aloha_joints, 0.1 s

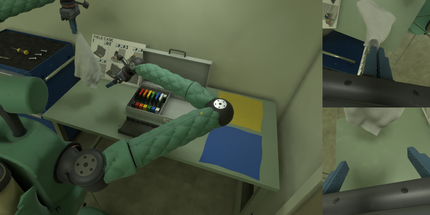R joints 106 49 -98 120 -56 43 149, 654 -12 1068, -1 77 -64, 100 0 0, 110. L joints 129 43 -93 101 122 -107 -18, 663 186 1324, 0 0 -100, -99 -17 0, 2. Torso joints 564. Base. Camera -252 -603 1835, 70 22 -68, 33 -94 3
[2.248, 0.755, -1.630, 1.761, 2.135, -1.863, -0.322, 0.02, 1.846, 0.858, -1.704, 2.093, -0.982, 0.747, 2.606, 1.00, 0.564, 0.000, 0.000, 0.000]

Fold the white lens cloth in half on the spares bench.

[2.248, 0.755, -1.630, 1.761, 2.135, -1.863, -0.322, 0.04, 1.846, 0.858, -1.704, 2.093, -0.982, 0.747, 2.606, 1.00, 0.564, 0.000, 0.000, 0.000]
